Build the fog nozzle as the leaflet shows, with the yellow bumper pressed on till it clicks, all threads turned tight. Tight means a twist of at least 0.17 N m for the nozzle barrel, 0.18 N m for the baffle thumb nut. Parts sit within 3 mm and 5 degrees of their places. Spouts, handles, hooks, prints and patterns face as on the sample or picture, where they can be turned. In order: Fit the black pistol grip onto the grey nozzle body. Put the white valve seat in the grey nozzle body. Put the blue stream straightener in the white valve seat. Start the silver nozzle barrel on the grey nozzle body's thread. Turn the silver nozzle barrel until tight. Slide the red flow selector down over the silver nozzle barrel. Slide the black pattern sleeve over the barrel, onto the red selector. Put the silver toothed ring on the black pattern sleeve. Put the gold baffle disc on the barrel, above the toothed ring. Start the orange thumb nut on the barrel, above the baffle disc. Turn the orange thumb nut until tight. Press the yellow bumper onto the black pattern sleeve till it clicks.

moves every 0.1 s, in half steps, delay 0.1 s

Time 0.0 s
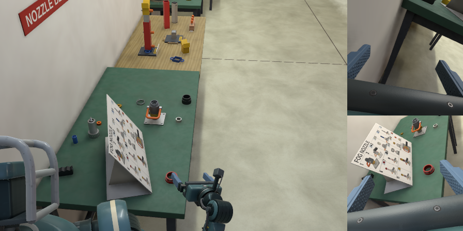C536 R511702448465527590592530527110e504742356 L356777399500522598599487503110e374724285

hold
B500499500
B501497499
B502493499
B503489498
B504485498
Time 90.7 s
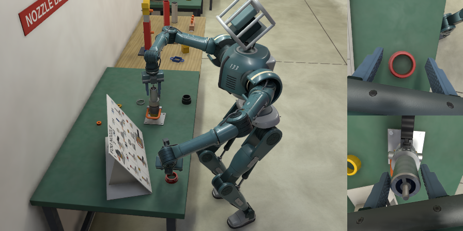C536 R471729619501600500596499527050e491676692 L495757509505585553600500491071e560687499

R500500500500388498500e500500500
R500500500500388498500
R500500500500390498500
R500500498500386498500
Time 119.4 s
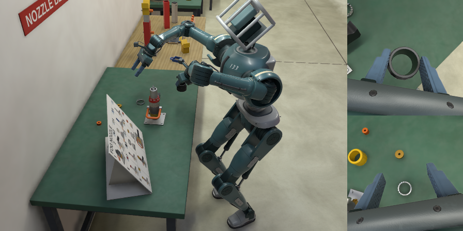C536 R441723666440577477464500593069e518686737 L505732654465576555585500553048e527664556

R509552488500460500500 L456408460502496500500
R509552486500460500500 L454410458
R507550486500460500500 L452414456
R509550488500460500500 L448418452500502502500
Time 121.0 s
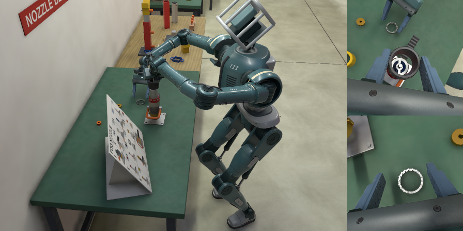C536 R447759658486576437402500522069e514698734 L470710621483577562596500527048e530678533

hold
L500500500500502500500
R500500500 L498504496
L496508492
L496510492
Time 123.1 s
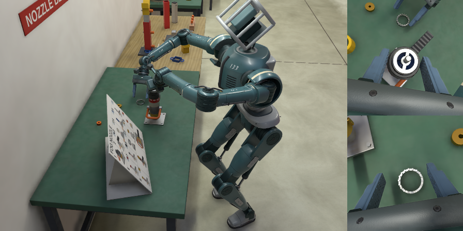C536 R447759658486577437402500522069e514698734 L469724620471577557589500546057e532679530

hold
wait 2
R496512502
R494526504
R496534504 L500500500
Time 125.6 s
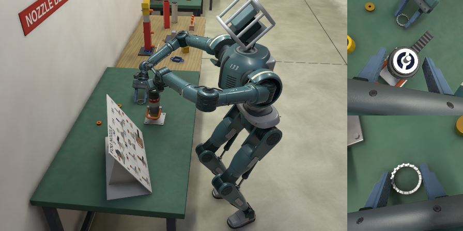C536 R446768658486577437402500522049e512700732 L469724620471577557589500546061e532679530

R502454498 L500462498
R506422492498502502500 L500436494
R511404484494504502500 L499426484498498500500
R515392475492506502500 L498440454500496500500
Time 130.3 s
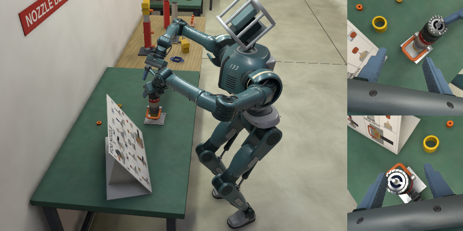C536 R463711624463577448419501559057e505677722 L469707585466577555585500553061e547676511

R421548561e509524516
R422562553502496500500e505524512
R424572545e498524502
R426578539500498502500
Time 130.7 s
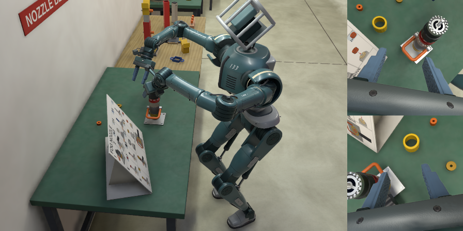C536 R447721636466579449417501556054e507682726 L469707585466577554584500553061e547676511

R428582533498498502500
R429582531498498502500
R431584529
R431584527498498502500
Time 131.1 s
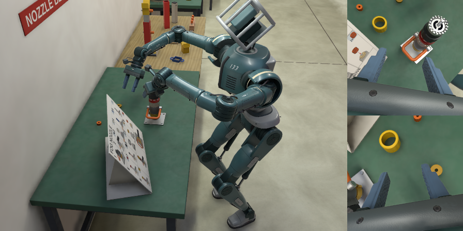C536 R431738643466578448417501555054e505689724 L469707585466577554584500554061e547677511

R433582527
R437580525498500502500
R451562516
R467542511500500502500
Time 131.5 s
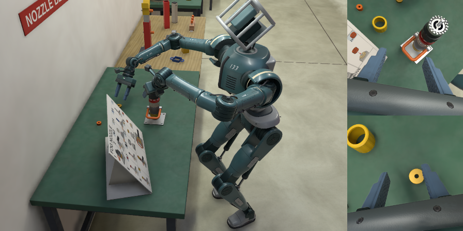C536 R418755648466577446416501555054e500697717 L469707585466577554584500554061e547677511

R482518505
R494508504500500502500
hold
hold
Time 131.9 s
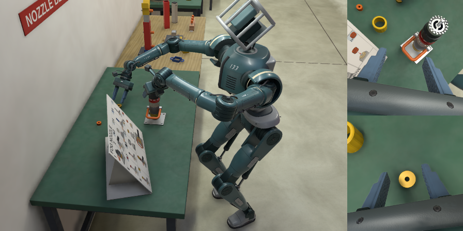C536 R414759649465577446416500554054e498701714 L469707585466577554585500553061e547677511

R500516496
R498534494
R500542496
R500532498
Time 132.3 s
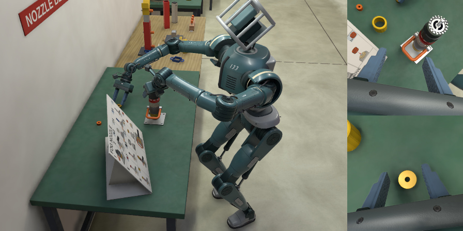C536 R414764648465577446416500554054e498703713 L469708585466577554585500553061e547677511

R500516500
hold
R500500500
R500500500500500500460
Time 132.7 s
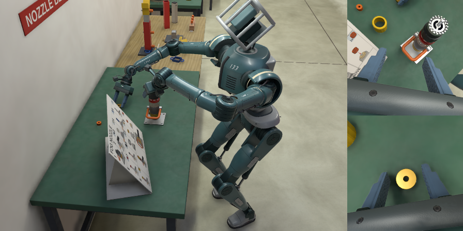C536 R414767648465577446416500555054e498705712 L469707585466577554585500553061e547677511

R500500500500500500460
R500500500500500500460
R500500500500500500460
R500500500
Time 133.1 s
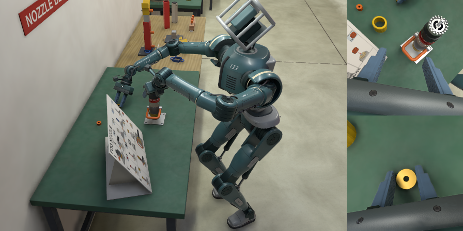C536 R414767648465577446416500555033e498705712 L469707585466577554585500553061e547677511

hold
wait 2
R502478500
R506450498
R516418495502496500500
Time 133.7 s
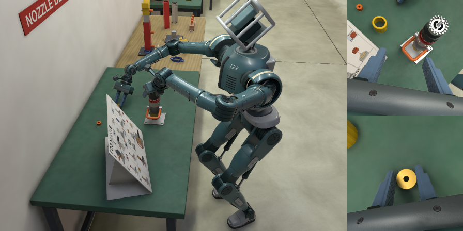C536 R415764648465576446416500555033e498704712 L469708585466577554585500553061e547677511

R532404491502492498500e509446526
R549400486502488496500
R563404483504486496500
R569408481506486496500
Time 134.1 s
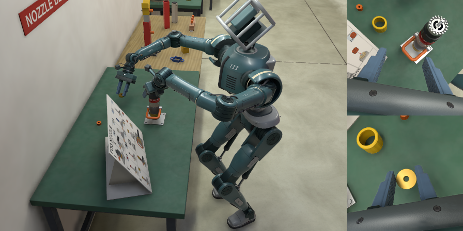C536 R422745646469578445413500549033e500694718 L469707585466577555585500553061e547677511

R569406479504486498500
R569406477504484498500
R571410475504484496500
R576414467504484496500
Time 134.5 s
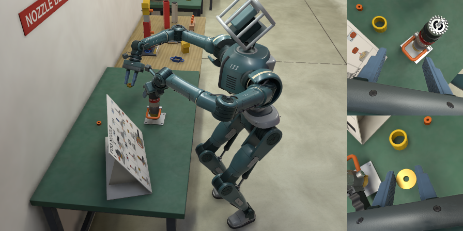C536 R437725642476580445408499540033e504687723 L469708586466577555585500553061e547677511

R580422460502484498500
R584434448498484500500e506474502
R587450440496484500500e502478498
R585472430492486502500e496486492
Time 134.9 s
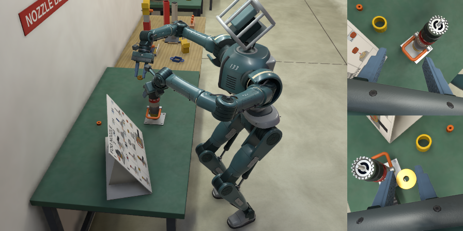C536 R454710633482581444404500530033e506681724 L469707585466577555585500553061e547677511

R579492425492488502500e492492490
R561506439492490502500e491498488
R540510458492494502500e492502490
R519508477
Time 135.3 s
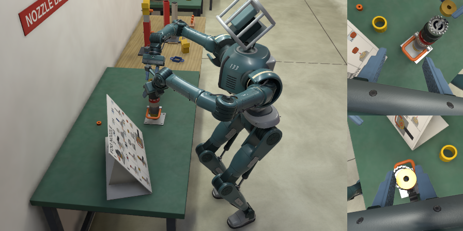C536 R469709620486577438402500522033e504679722 L469708585466577555585500553061e547676511

hold
hold
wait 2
R500504500
R498510498
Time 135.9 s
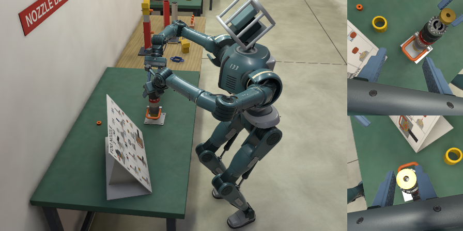C536 R470709618486576437402500521033e504679722 L469707585466577554585500553061e547676511

R500514498500498500500
R500516500500494500500
R502518500500488500500
R502522500500484500500
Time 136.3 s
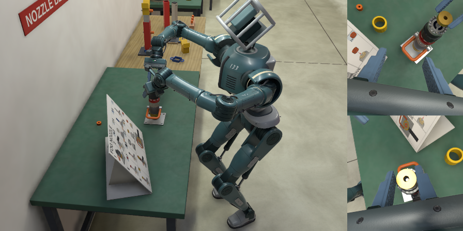C536 R470712617487576437402500520033e504680722 L469707585466577554585500553061e547676511

R502522500500484500500
R502520500500486500500
R500512500
hold
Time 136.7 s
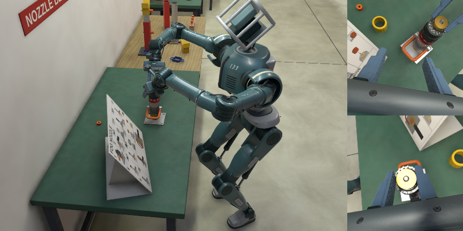C536 R470716617494576436400500509033e503683721 L469707585466577554585500553061e547676511

R500502500
hold
R500502500502500500513
hold
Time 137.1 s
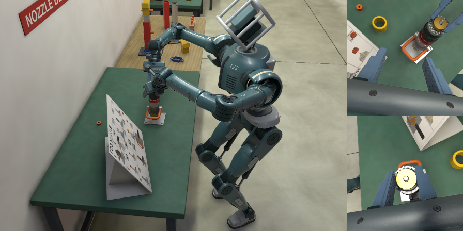C536 R470717617495576436400500508033e503683721 L469707585466577554585500553061e547676511

hold
hold
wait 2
R500478502
R498460510502502498500
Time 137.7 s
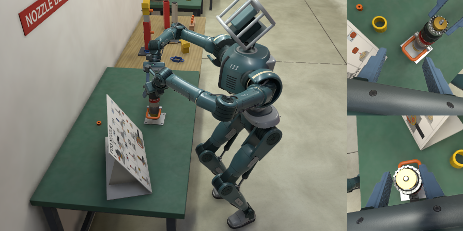C536 R470717617495577436400500508046e503683721 L469707585466577554585500553061e547676511

R488466544506512498500
R478488579512522499500
R471510603516528497500e542496548
R471522609518528495500
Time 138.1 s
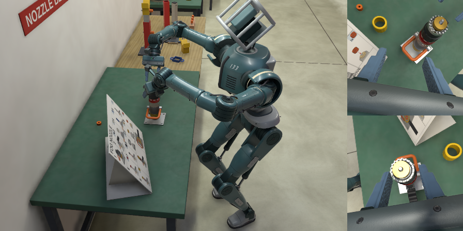C536 R468711626490580440401500516046e506681725 L469707585466576555585500553061e547676511

R471530611518530495500
R473532611518530495500
R473530611518530493500
R471530613518530491500
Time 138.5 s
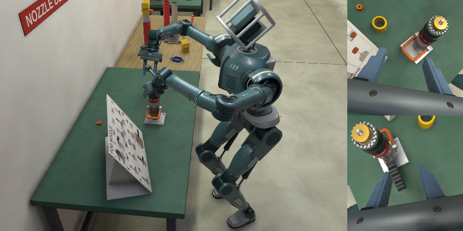C536 R462717649482587453407500536046e515683734 L469707585466577555585500553061e547676511

R473530611518528491500
R475530611516530491500
R475530611516530491500
R473530611517530489500
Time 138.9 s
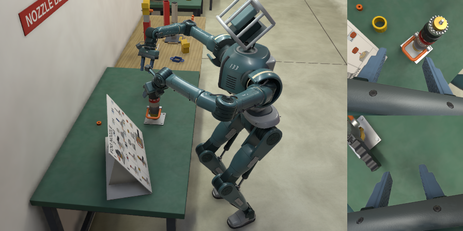C536 R456723672480593469416500555046e521686739 L469708585466577555585500553061e547676511

R475530611515530487500
R475528611515530487500e510498504
R477528609515530487500
R475526611515530487500
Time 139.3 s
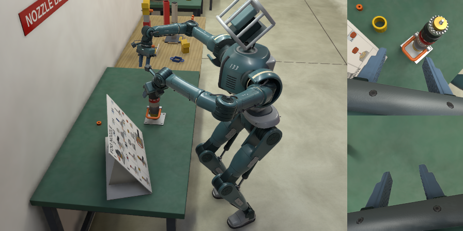C536 R451729695483597483430501572046e524687741 L469708585466577554585500553061e547677511

R477528609513528487500
R477528609511528486500
R479526605511530484500
R480524599509528484500
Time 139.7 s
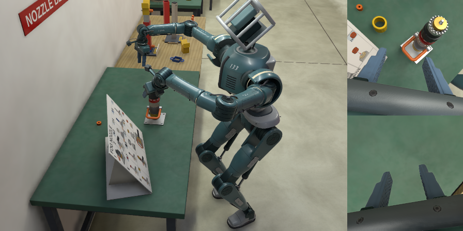C536 R446735718491599494447500585046e523687741 L469707585466577554584500553061e547677511

R485520577507522488500
R490514552504514492500
R493506524504506498500
R498502508502502500500
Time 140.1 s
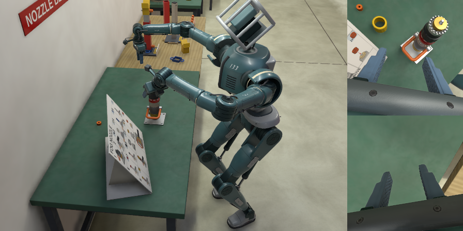C536 R442739735500600499461501592046e517687737 L469707586466577554584500553061e547677511

hold
R500500500
hold
B500500501
B501500507
B501499518
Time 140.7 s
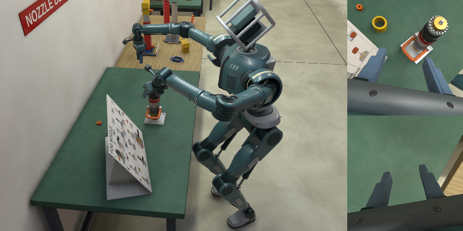C536 R442740736500600500462500593046e517687736 L469707585466577554584500554061e547677511

B502498531
B503497543
B504496555
B505496565
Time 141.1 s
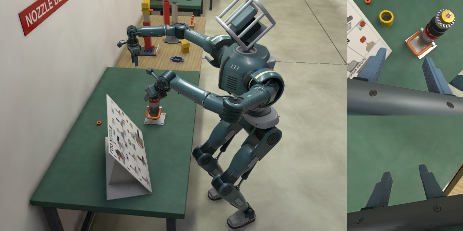C536 R433740724500600500455500589046e507687730 L471707576461577552580500560061e555677508

B505496572
B506495577
B506495580
B506495579
